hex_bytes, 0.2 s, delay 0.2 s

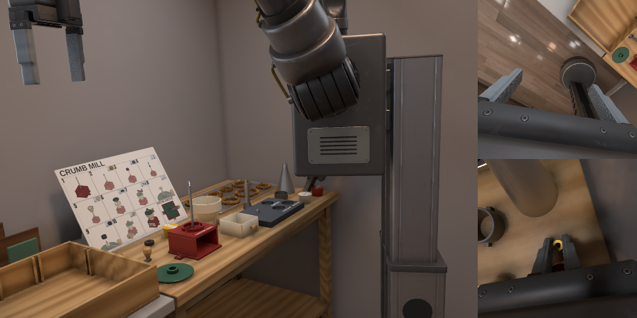R 258 523 1843, -36 88 30, 64 0 77, 17. L -275 -7 690, 0 100 0, 19 0 98, 110. Base. Camera 539, -1 20 98, 100 6 0

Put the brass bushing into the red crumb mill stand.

88271871F84C7FF76BFFF800800800800800800000800800800
